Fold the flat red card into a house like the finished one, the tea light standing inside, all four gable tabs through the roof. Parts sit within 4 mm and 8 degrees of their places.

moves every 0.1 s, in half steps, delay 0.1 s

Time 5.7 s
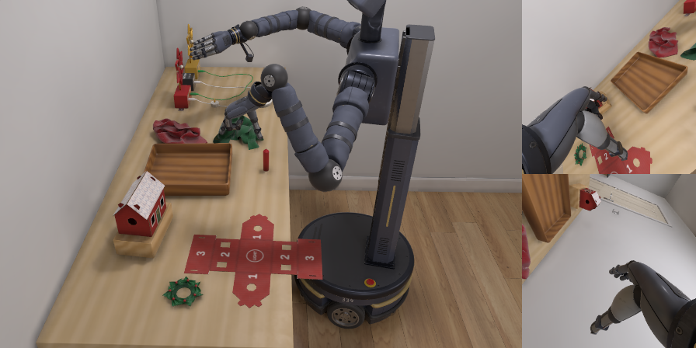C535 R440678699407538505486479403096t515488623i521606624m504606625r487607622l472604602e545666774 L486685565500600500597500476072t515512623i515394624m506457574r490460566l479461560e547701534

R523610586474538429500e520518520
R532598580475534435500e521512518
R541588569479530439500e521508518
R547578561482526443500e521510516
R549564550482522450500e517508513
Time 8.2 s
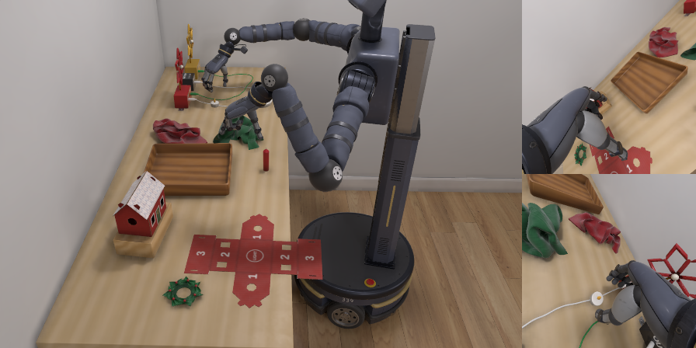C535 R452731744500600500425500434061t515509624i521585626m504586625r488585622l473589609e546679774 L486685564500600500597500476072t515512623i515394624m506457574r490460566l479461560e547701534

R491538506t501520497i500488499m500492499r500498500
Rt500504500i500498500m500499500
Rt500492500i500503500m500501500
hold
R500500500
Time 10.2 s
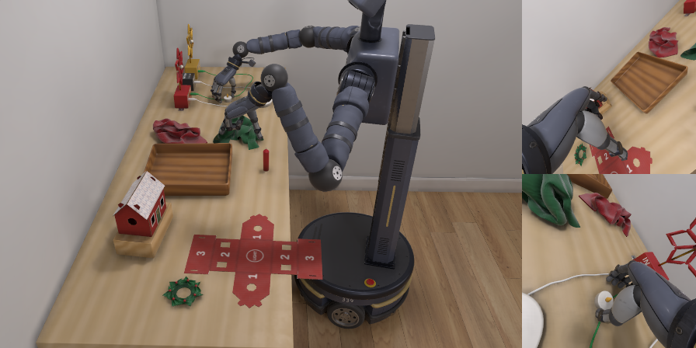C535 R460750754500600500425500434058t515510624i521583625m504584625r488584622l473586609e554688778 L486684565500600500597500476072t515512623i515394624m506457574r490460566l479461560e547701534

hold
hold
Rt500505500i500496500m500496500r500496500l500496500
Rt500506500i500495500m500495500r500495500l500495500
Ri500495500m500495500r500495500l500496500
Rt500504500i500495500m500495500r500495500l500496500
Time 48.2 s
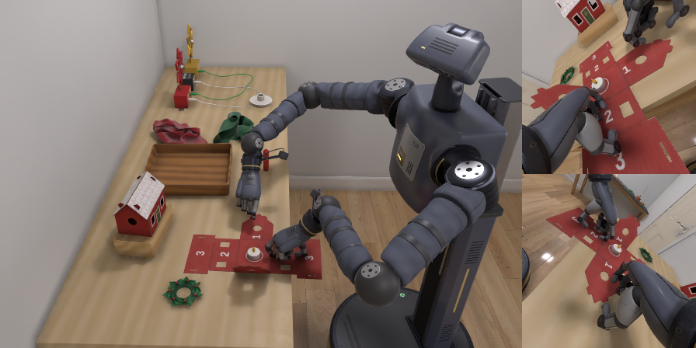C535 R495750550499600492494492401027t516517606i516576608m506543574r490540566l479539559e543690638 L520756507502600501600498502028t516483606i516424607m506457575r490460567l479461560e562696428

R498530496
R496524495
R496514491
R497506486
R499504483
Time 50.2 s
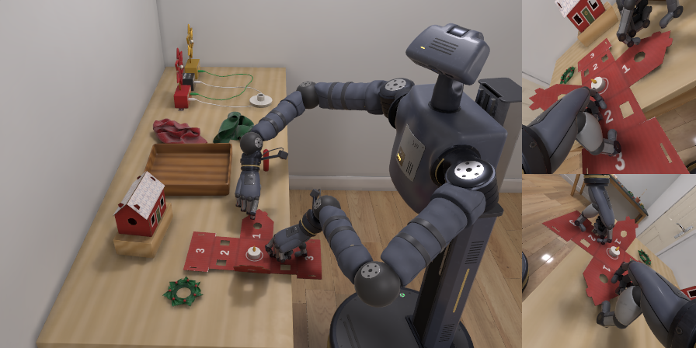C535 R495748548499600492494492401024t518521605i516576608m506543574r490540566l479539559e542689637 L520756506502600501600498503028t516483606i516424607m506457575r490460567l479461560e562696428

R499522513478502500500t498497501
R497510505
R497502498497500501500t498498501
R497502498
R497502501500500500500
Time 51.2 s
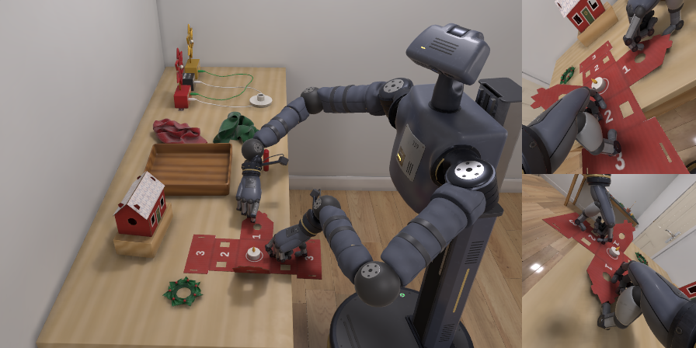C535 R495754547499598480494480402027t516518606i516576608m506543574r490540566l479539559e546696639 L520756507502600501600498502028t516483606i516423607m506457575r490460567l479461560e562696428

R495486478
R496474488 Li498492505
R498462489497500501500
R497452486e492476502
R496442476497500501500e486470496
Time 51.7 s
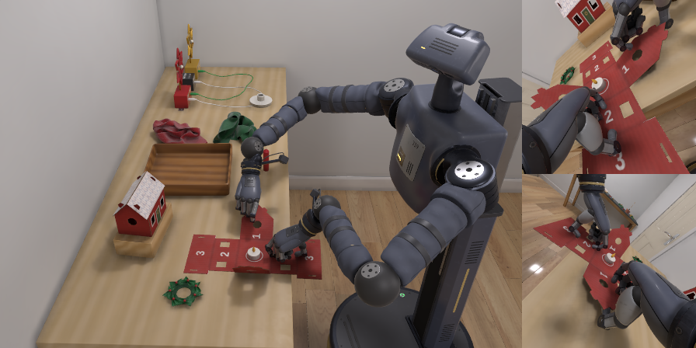C535 R495748542498598479494479403027t516518606i516576608m506543574r490540566l479539559e543694637 L520756507502600501600498502028t516483606i516424608m506457575r490460567l479461560e562696428

R495440466497500498500
R494444454497500498500
R493450444497500501500
R491458433497500501500
R492468426 Li499492504
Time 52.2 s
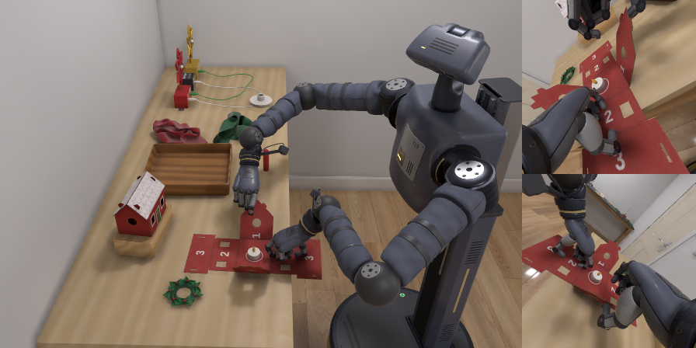C535 R494733531498597476494476403027t516518606i516576608m506543574r490540566l479539559e538688632 L520756507502600501600498502028t516483606i516424608m506457575r490460567l479461560e562696428

R492482431e470488450
R493492441e476488456
R494500458
R495504471
R497506486
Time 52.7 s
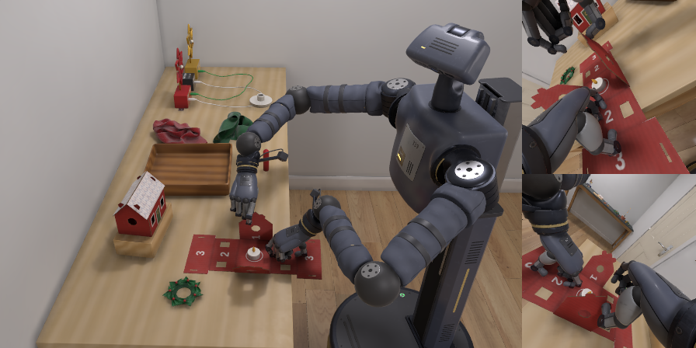C535 R493729516498597476494476403027t516518606i516576608m506543574r490540566l479539559e531686620 L520756507502600501600498502028t516483606i516424608m506457575r490460567l479461560e562696428

R499504494
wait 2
Rt500499501i500502501m500500501 Li499492503
Rt501490509i500513504m500502508r500500505l500499501
Rt502474513i501534505m498526534r499507526l500500517
Rt500460506i503543500m497565538r495544547l497519540
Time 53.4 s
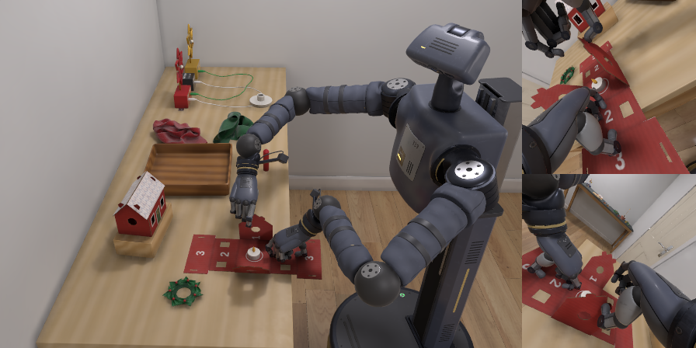C535 R493729514498597476493476403032t516515609i516580610m506544577r490540568l479539560e531686619 L520756507502600501600498502028t516483606i516423607m506457575r490460567l479461560e562696428

Rt497458492i505535495m498579521r494580534l492561538
Rm500556501r496575511l488582507
Rt499487491i502508496m501524494r504547490l493560487
Ri501504498m501510496r504517492l500525484 Li499492505
Rt501498497m500506497r503508495l502508491
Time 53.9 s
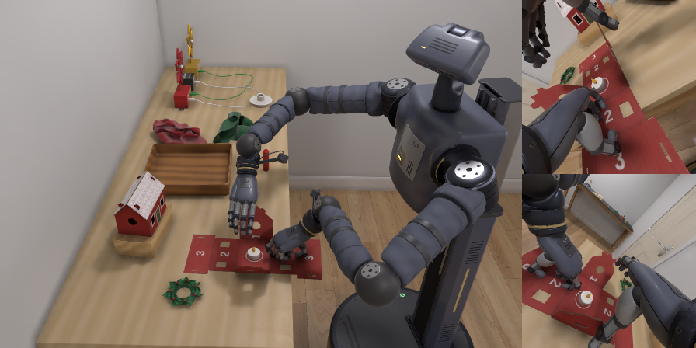C535 R493729514498597476494476403096t515467610i520627609m504623612r484618611l469610598e531686619 L520756507502600501600498502028t516483606i516423607m506457575r490460567l479461560e562696428

R495498482500500496500r501504498l501505494
R494490454503498488500
R492490434504496479500 Li499493505
R491500433506496473500l500501499
R491510440505496470500
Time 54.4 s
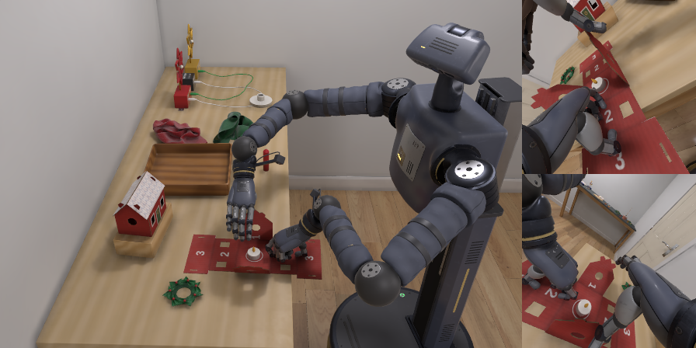C535 R493727506507597477493478403096t516464606i521630607m504630608r487631604l469625584e527686609 L520756507502600501600498502028t516483606i516423607m506457575r490460567l479461560e562696428

R490514441503496469500
R492516445502496471500 Li498492504
R492518452503498476500
R493518467508500484500
R496518483514500492500
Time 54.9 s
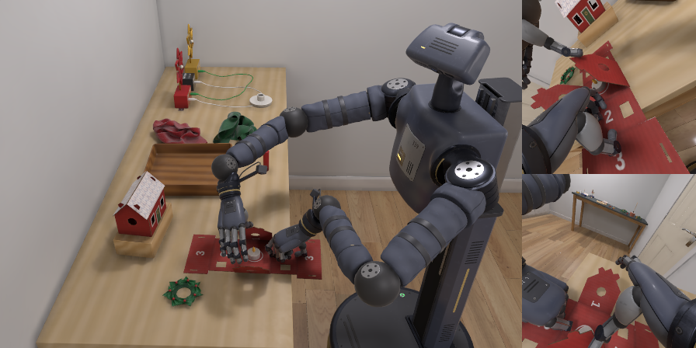C535 R493730492533593482491484402096t516464606i521630607m504630608r487631604l469625583e525688585 L520756507502600501600498502028t516483606i516424607m506457575r490460567l479461560e562696428

R496516495518500497500
R496516500521500497500e500476467
R497516498523500498500
R497514498522500500500
R497510508520500498500
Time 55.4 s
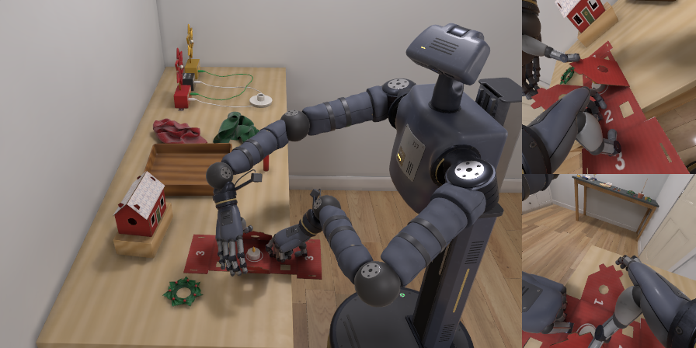C535 R493734490538593497491501400096t516464606i521630607m504630608r487631604l469625583e526684574 L520756507502600501600498502028t516483606i516423607m506457575r490460567l479461560e562696428

R499502521517500499500
R498492532510500499500
R499482542501500498500
R500482552496500500500
R502484556493500500500
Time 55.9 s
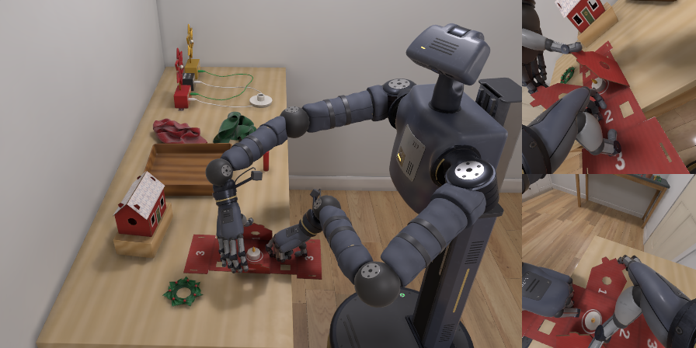C535 R493733496538592508491512401096t516464606i521630607m504630608r487631604l469625583e525681576 L520756507502600501600498502028t516483606i516423607m506457575r490460567l479461560e562696428

R500490552493500500500
R499496542494500498500e501496555
R499500528496500500500e501498536
hold
R499502502
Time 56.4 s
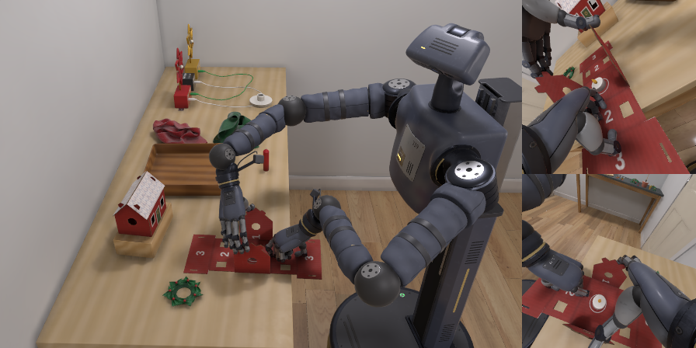C535 R494730508538593503491507401096t516464606i521630607m504630608r487631604l469625583e524681593 L520756507502600501600498502028t516483606i516423607m506457575r490460567l479461560e562696428

hold
hold
R497504501 L501508498
R496506502 L502498501498502496500
R496506502 L515482507501506503500
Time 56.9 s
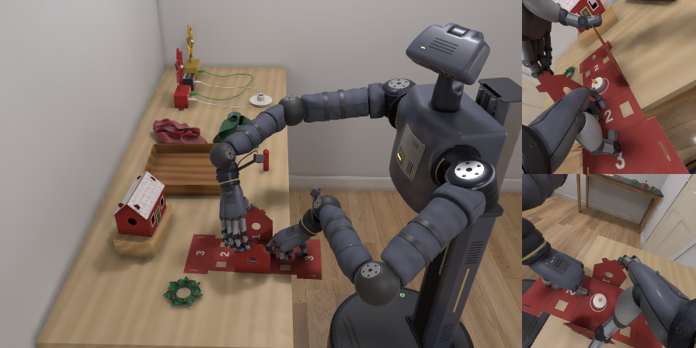C535 R494730509537593503491506401096t515463606i521630607m504630608r487631604l469625583e524681593 L520755507502600501600498502028t516483606i516422609m506457575r490460567l479461560e562696428

Rt499500500 L532472513501512513500i499495502
R500502500 L549474517502518520500i501504498e510500488
L560486521503520525500i501507497e514510490
Rt498501501 L562496525503522528500i501506497
R500502500498500499500t498501501 L564500526505522529500
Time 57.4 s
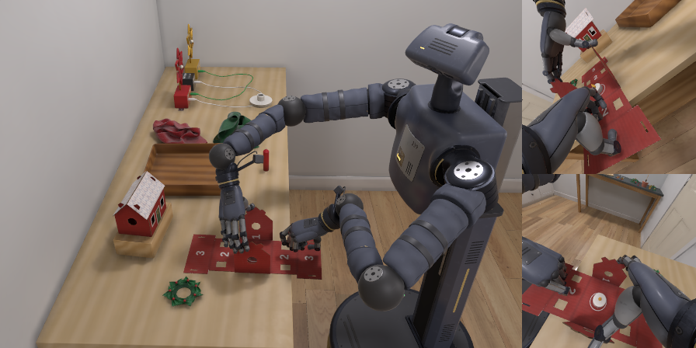C535 R493731509538593503491507401096t516463606i521630607m504630608r487631604l469625583e524682593 L530750511486599503598514488029t516483606i516422609m506457575r490460567l479461560e564697426

L565502525505524529500
L560504524504522527500e521532497
Rt497501500 L535520515505518522500e519522496
L507534507505512518500
L497528501502506511500
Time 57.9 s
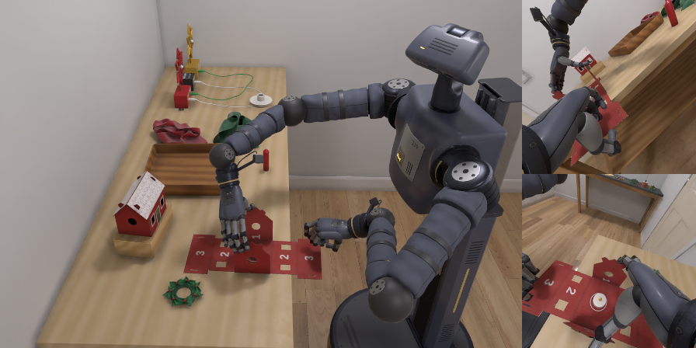C535 R494731509538593503491507401096t515463606i521630607m504630608r487631604l469625583e524682593 L543752517464593512588538472028t517483606i516423608m506457575r490460567l479461560e570705425

Rt498501501
hold
hold
Rt499501501 L491506499
L484512499
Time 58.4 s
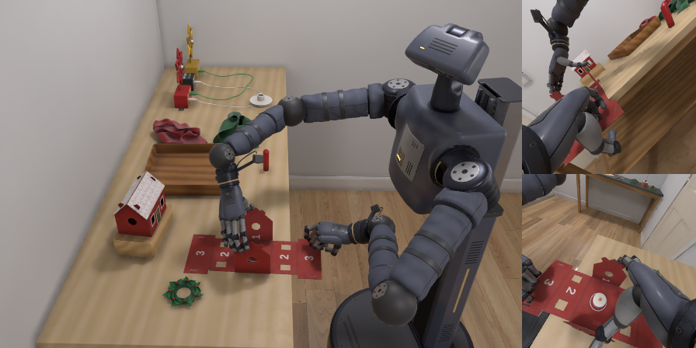C535 R494731509538593503491507401096t514464606i521630607m504630608r487631604l469625583e524682593 L542755517461591513586541471028t517483606i516423608m506457575r490460567l479461560e572707424

L471510501
L465498504
Rt500501501 L473474502503496499500e486480500
L486452500507492500500e487480501
L491450499509486501500
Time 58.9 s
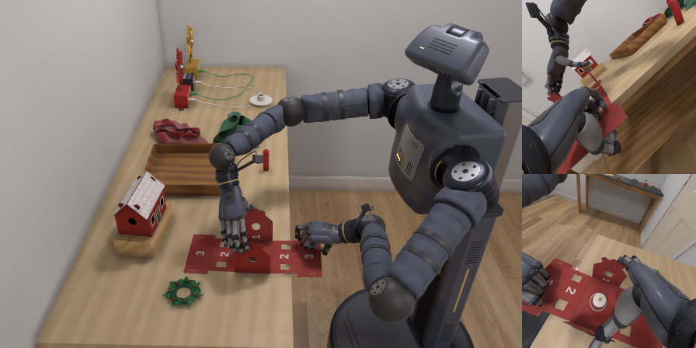C535 R493731509538592503491507401096t515464606i521630607m504630608r487631604l469625583e524682593 L535753517461591513587541473028t517483606i516423608m506457575r490460567l479461560e570704424

L490456496511480502500
L485454498515472502500
L481448497517466504500t499500500e484514525
L475446498517464506500e479514534
L472448499516466508500t499499500e478514538
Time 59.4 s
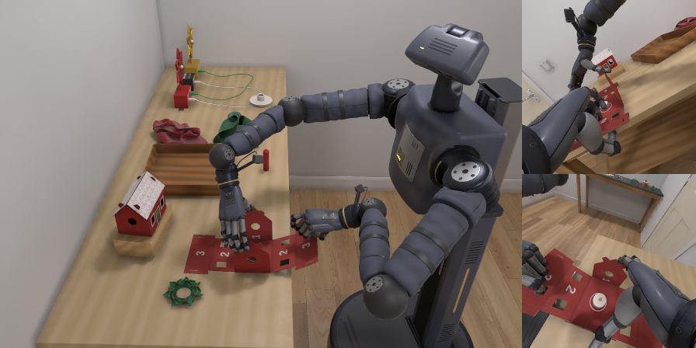C535 R493731509538592503491506401096t515464606i521630607m504630608r487631604l469625583e524682593 L531739516456588515589545499028t516483607i516423608m506457575r490460567l479461560e568705427

L467454500515466510500t500499500
L464458501515466510500
L460462500514466511500
L457468501513466513500
L453474503512466515500t501500500e477508552
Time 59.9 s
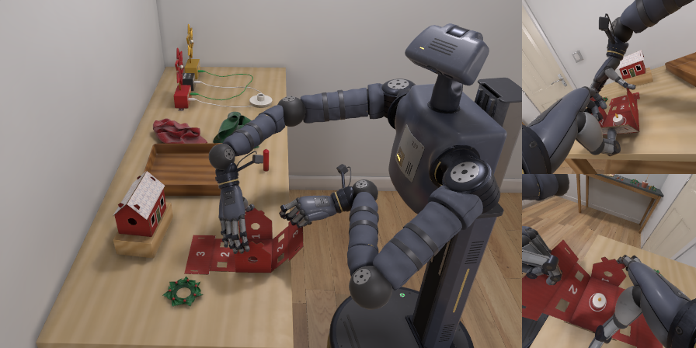C535 R494731509538592503491506401096t515464606i521630607m504630608r487631604l469625583e524682593 L521727516444582512580550533027t516482607i516423608m506457575r490460567l479461560e563710438

L455478504510468514500r500500499
Rt500500499 L473488502506480509500
L493496500
Lm500500499
Rt501500501 L500500500
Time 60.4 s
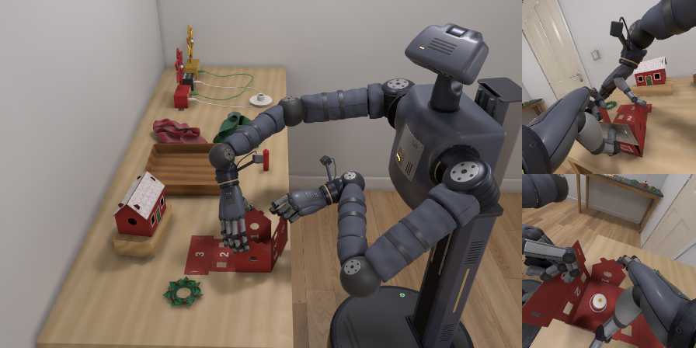C535 R493731509538592502491506401096t514463605i521630607m504630608r487631604l469625583e524682593 L514724516436577505568553550028t516483607i516423608m506456575r490460566l479461560e559711447

hold
L498500503499498502500e503510507
R501498503494500501500 L493492507500488512500t500500499e526556533
R500496504490500501500 L484486511502478520500e542584557
L473488509500482519500e535566549
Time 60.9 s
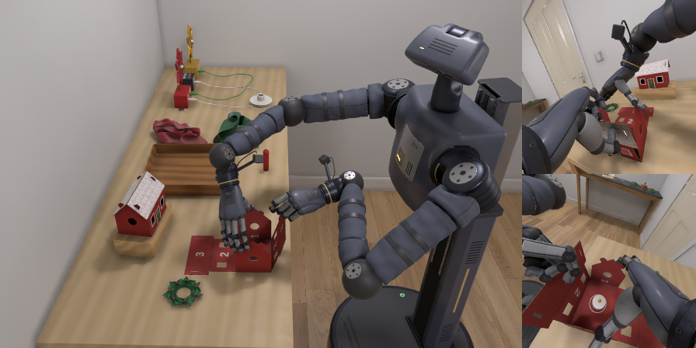C535 R493731509538593500491504400096t515463606i521630607m504630608r487631604l469625583e524682594 L512722517432573502562557554027t516482606i516423608m506456574r490460566l479461560e561716449

L461492506499492513500e521534527
R501500498 L458500499e516522515
Rt500501500 L462508497e517520511
R500502500 L474518500499500502500e515516507
R501502503 L487524501t500501500e511510502
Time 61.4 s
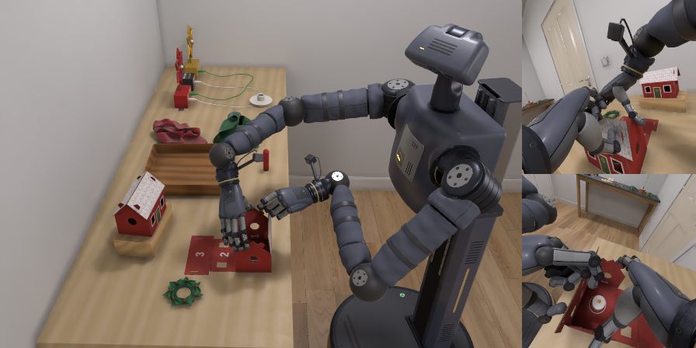C535 R493730509538593499491502400096t515464606i521630607m504630608r487631604l469625583e524683595 L503722518427568497554561557027t516482606i516423608m506456574r490460566l479461560e567727457

R501504503 L499530502e511508498
R501504503 L503532499
L503526499t500501500
L500516500
hold
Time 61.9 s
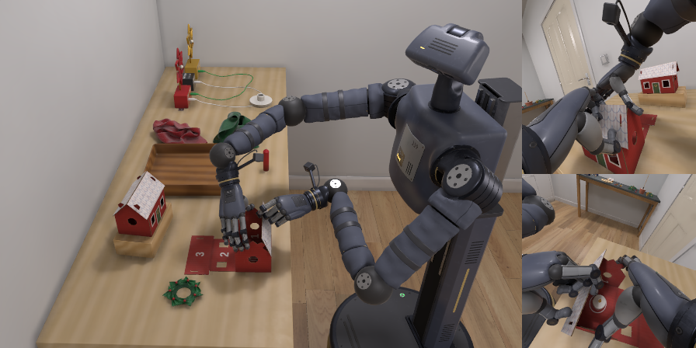C535 R494731510538593499491502400096t515464606i521630607m504631608r487631604l469625583e524683596 L502728518426567497554562557027t516482606i516423608m506456574r490460566l479461560e570730457

L498504499
Lt500502500i500501499
Ri500499501
Rt500503503m500497503r500497503l501498503
R500504500503500499500t500502502i500498501m500499500r500494505l502495506 L497504501500498500500t500501500
R500506500507500500500t500503502i500497501m500499500 L496504502500496500500m500500501
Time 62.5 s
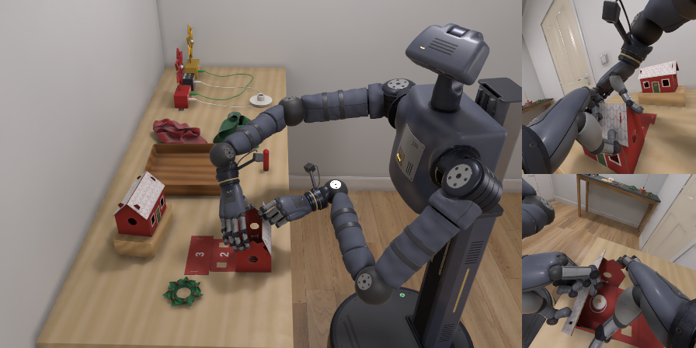C535 R494731510538593499491502400096t515464606i521630607m504630609r488630605l469625584e524683596 L503729518426567497554562557028t516483606i516424607m506456574r490460566l479461560e571730457

R500504500507500500500t500503502i500497502m500499500r500496503
Ri499498502
Rt501502502 L494502501i500501500
L494500501
Rt502501501 L490492501
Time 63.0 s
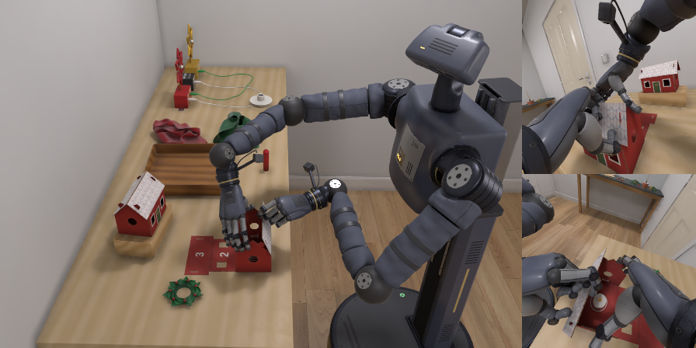C535 R494731510538593502491506401096t514466608i522629608m504629609r488624610l471620589e524682594 L503729518426567496553562558027t516482606i516424607m506457575r490460566l479461560e571730458

Ri499497502m500499501l500499501 L488484500t501501500
R500502500 L485478498t501501500
L484476495t502500500
L484480492
L484486492
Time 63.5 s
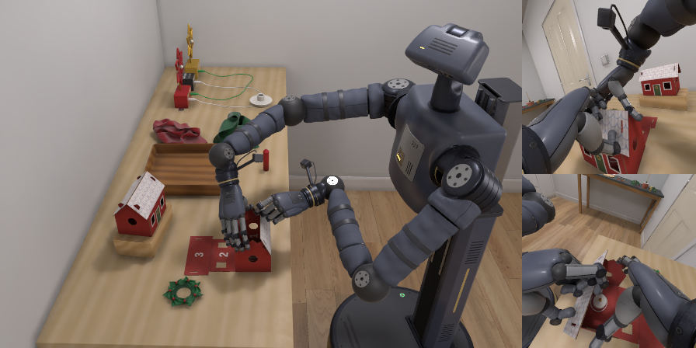C535 R493731510538593502492506401096t514466608i521628608m504628610r488624610l471619590e524682594 L500725518426568496553562558028t516484607i516424607m506456575r490460566l479461560e569729458

L490492494i500499500
Lt500499500
hold
Rt503502501i499498501r500499501
L498500499t499499500
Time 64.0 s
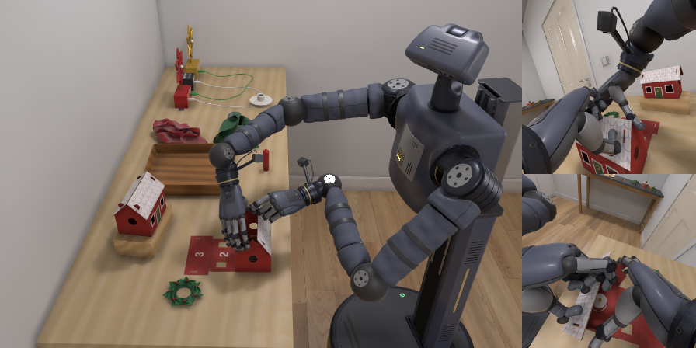C535 R493731510538593502492506401096t515466608i521628609m504628610r488624610l471619590e524682594 L498723517426567496553562558028t517483607i516424607m506456575r490460566l479461560e568728458

L493500500
Rt501501502i499499501 L488502500500498500500e492494502
Rt501501501 L487504501
Rt500501501 L488506500
R500502500m500499501r500498501l500499501 L491508499
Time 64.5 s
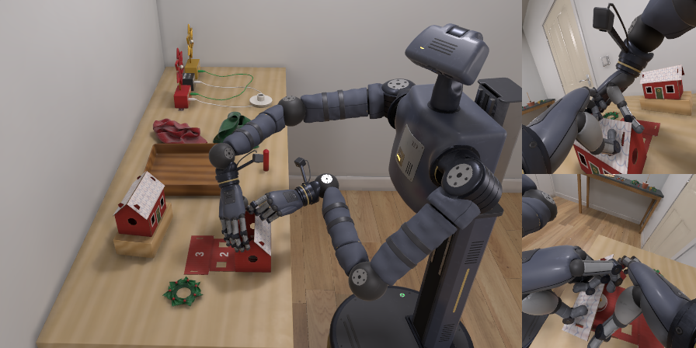C535 R493731510538593502491506401096t516466609i521627609m504628610r488624611l471619590e524682594 L496724517426567495553562558027t516482606i516423607m506456575r490460566l479461560e567727458

R500504500 L493508500t501501500
L493508500
R500506500i500498501 L493508500
hold
Rr500498501
R500504500i500499501 L498504499
L503500499
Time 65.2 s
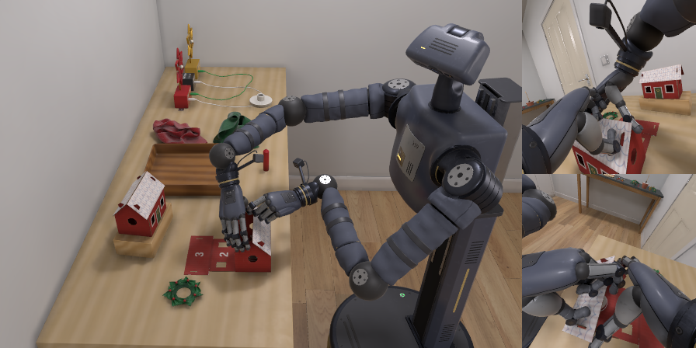C535 R494731510538593502491506401096t514466609i521627609m504627611r487623611l471618591e524682594 L495724517426568496553561558027t516482606i516423607m506456575r490460566l479461560e567727458

R500502500 L510492499
Rt501502501 L517484499
Rm500499500 L514486500
Rr500499501
R500502500
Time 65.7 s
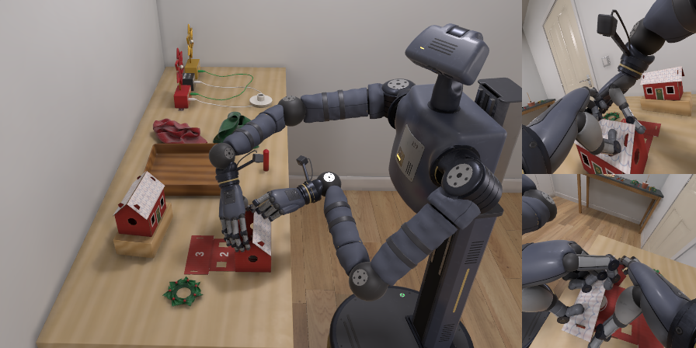C535 R494731510538593502491506401096t515466608i521627609m504627611r487622611l471618591e524682594 L498722517426567495553562558028t517483606i516423607m506456575r490460566l479461560e567727458

Ri499500500
R500500500t500501501 L503498495501500498500
R497498501i500499500r500499500 L521486463506504487500e519506470
R496494500t500499499i500500499m500501499r500501499l500501499 L537474427509506475500e538512444
R494486498t500498498i500502498m500502498r500502498l500502498 L537474408509508470500e539502428
R494476498r500504497l499503497 L526480407508510469500e529486424
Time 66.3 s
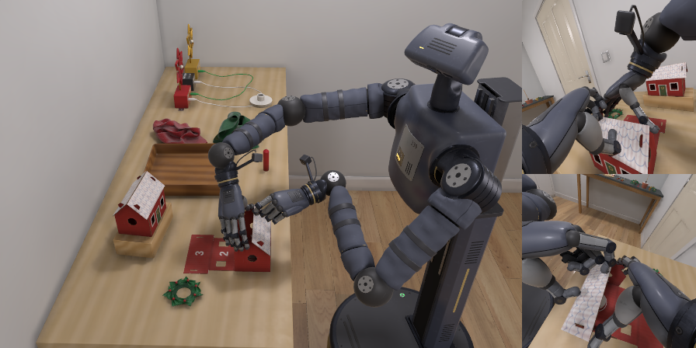C535 R493730510538593502491506401096t516467609i521626609m504627610r487622611l471619591e524682594 L502720509433574500560554559028t517483606i516423607m506456575r490460566l479461560e571728452

R501466503502500508500i500502499m500502499r500507494l498505494 L506486409507512467500e524476425
R512464508503498518500t500499499r500506495 L488492411504512464500e517466428
R521470511504496527500m500501499l499503496 L474498417501512465500e509454430
R526482514505496529500 L464502423500514467500e503452443
R527490513506496532500m500501500 L449506442499518468500e492458464
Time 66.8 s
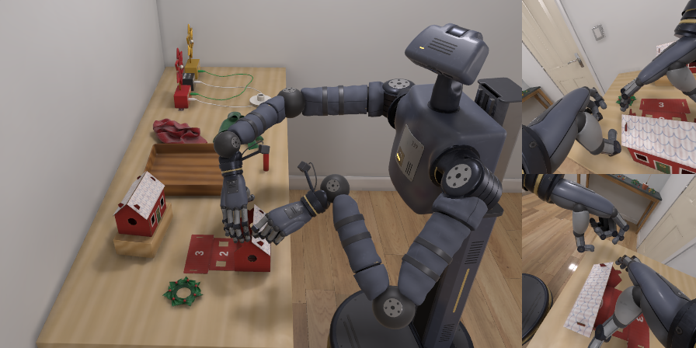C535 R494723511527596505492507401096t515464607i521629607m504629608r487630605l470623586e524676599 L503717486459591509579530554028t517483606i516423607m506456575r490460566l479461560e577721433

R529494514507496533500 L435508461498522470500
R529496514507496533500 L422512481497524472500
R528498515505496534500e509464534 L413518495494526475500
R529498514505496534500e508466529 L411524510492528479500e443468537
R531498515507496533500 L412528522491528480500e444466547
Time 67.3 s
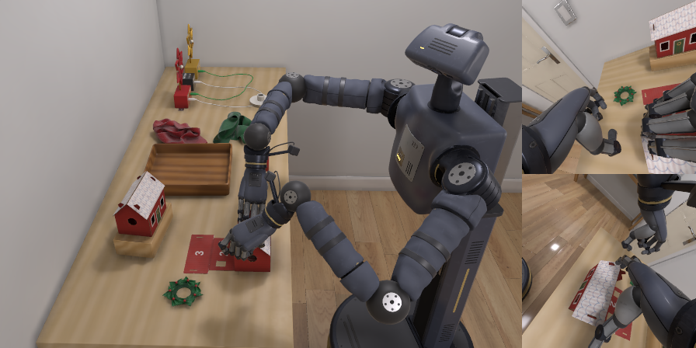C535 R501721515496599511492510401096t515464606i521629607m504631608r487630605l470623586e526667610 L486720476487598512593508536028t517483606i516423607m506456575r490460566l479461560e569711430

R529496514507494533500 L417536537491528487500e445470557
R531500515507494533500 L420546551492528490500
R529498514506496535500 L422550559491530492500
R528500515506496535500 L423552565492530495500
R528500515506496535500 L430558562490528496500
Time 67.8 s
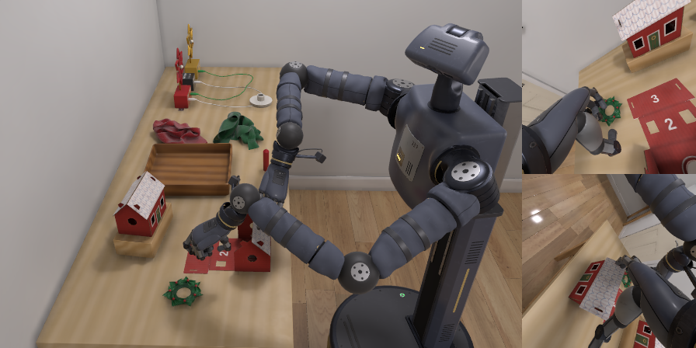C535 R507721519468593515493514401096t515464606i521629607m504631608r487630605l470623586e527661614 L467729484503600507599496513028t517483606i516423607m506456575r490460566l479461560e555704446

R529502514507496533500 L437562557492524497500
R523506512507496530500 L453574544494518498500
R512518510504496527500 L470580528496512500500
R496538507503496521500 L486558515497506501500
R483554504503498514500e495530492 L496524507
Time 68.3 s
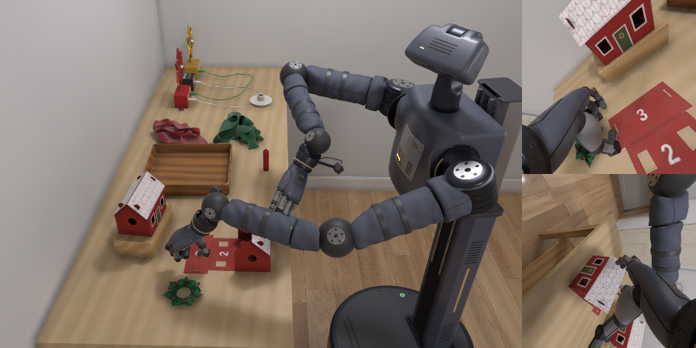C535 R512722523439577518492517402096t515464606i521629607m504631608r487630605l470623586e527662614 L450747497508600500599492491028t517483606i516423607m506456575r490460566l479461560e546698467

R480544502e498524496
R485524502e500512500
R492510502e501504503
R497502501e500500500
Re500500500
